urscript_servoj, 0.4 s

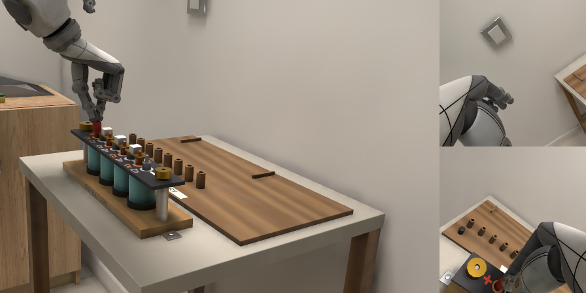R joints 123 45 -95 123 -101 74 -73, 473 -10 125, 3 0 -100, 100 -1 3, 0, tips 17 43 134, 18 53 135, 7 47 72, -11 44 64. L joints 77 90 -36 125 91 -92 57, 540 343 304, 0 0 -100, -100 0 0, 104, tips 9 10 133, 25 -112 135, 6 -113 135, -11 -113 131. Torso joints 587. Base. Camera 111 -868 343, 58 76 -28, 81 -59 7
servoj([2.1397, 0.7872, -1.6543, 2.1411, -1.7711, 1.2851, -1.2713]) # right
rq_move(255) # right
set_thumb([0.017, 0.043, 0.134]) # right
set_index([0.018, 0.053, 0.135]) # right
set_middle([0.007, 0.047, 0.072]) # right
set_ring([-0.011, 0.044, 0.064]) # right
servoj([1.3524, 1.5694, -0.6250, 2.1851, 1.5931, -1.5998, 0.9876]) # left
rq_move(0) # left
set_thumb([0.009, 0.010, 0.133]) # left
set_index([0.025, -0.112, 0.135]) # left
set_middle([0.006, -0.113, 0.135]) # left
set_ring([-0.011, -0.113, 0.131]) # left
set_torso([0.587])
set_base([0.000, 0.000, 0.0000])

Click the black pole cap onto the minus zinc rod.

servoj([2.0844, 0.7321, -1.6346, 1.9941, -1.7974, 1.1816, -1.4920]) # right
rq_move(254) # right
set_thumb([0.017, 0.046, 0.132]) # right
set_index([0.018, 0.054, 0.134]) # right
set_middle([0.007, 0.047, 0.074]) # right
set_ring([-0.011, 0.045, 0.065]) # right
servoj([1.3530, 1.5702, -0.6242, 2.1852, 1.5943, -1.6001, 0.9873]) # left
set_base([0.000, 0.000, 0.0001])
